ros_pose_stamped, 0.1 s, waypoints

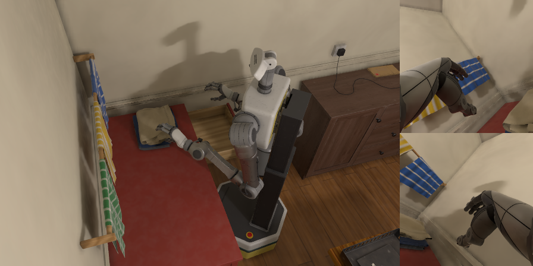R 428 -229 1000, 89 12 -44, 43 6 90, 71, tips 12 8 134, 25 94 136, 7 95 135, -11 95 132. L 508 211 1029, 90 -5 -43, -43 2 -90, 79, tips 11 -3 134, 25 -98 136, 7 -99 135, -11 -99 131. Base. Camera -171 1203 2328, 28 -61 -74, -90 -43 0
right_pose: {position: {x: 0.4284, y: -0.2292, z: 0.9996}, orientation: {x: 0.556, y: 0.640, z: 0.399, w: 0.349}}
right_gripper: {position: 0.0706}
right_thumb: {thumb_x: 0.0116, thumb_y: 0.0077, thumb_z: 0.1340}
right_index: {index_x: 0.0252, index_y: 0.0944, index_z: 0.1355}
right_middle: {middle_x: 0.0066, middle_y: 0.0946, middle_z: 0.1351}
right_ring: {ring_x: -0.0113, ring_y: 0.0951, ring_z: 0.1316}
left_pose: {position: {x: 0.5079, y: 0.2113, z: 1.0286}, orientation: {x: -0.582, y: 0.612, z: -0.388, w: 0.369}}
left_gripper: {position: 0.0793}
left_thumb: {thumb_x: 0.0108, thumb_y: -0.0029, thumb_z: 0.1340}
left_index: {index_x: 0.0249, index_y: -0.0981, index_z: 0.1355}
left_middle: {middle_x: 0.0067, middle_y: -0.0986, middle_z: 0.1353}
left_ring: {ring_x: -0.0115, ring_y: -0.0993, ring_z: 0.1314}
base: {forward: 0.0000, left: 0.0000, turn_left: 0.000}

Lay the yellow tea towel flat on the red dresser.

right_pose: {position: {x: 0.4699, y: -0.2142, z: 1.0165}, orientation: {x: 0.556, y: 0.636, z: 0.402, w: 0.353}}
right_gripper: {position: 0.0757}
right_thumb: {thumb_x: 0.0108, thumb_y: 0.0054, thumb_z: 0.1340}
right_index: {index_x: 0.0251, index_y: 0.0966, index_z: 0.1355}
right_middle: {middle_x: 0.0066, middle_y: 0.0968, middle_z: 0.1352}
right_ring: {ring_x: -0.0113, ring_y: 0.0973, ring_z: 0.1316}
left_pose: {position: {x: 0.5075, y: 0.2105, z: 1.0291}, orientation: {x: -0.577, y: 0.617, z: -0.391, w: 0.365}}
left_gripper: {position: 0.0787}
left_thumb: {thumb_x: 0.0104, thumb_y: -0.0030, thumb_z: 0.1340}
left_index: {index_x: 0.0248, index_y: -0.0981, index_z: 0.1354}
left_middle: {middle_x: 0.0067, middle_y: -0.0988, middle_z: 0.1353}
left_ring: {ring_x: -0.0114, ring_y: -0.0988, ring_z: 0.1313}
base: {forward: 0.0001, left: 0.0000, turn_left: 0.000}
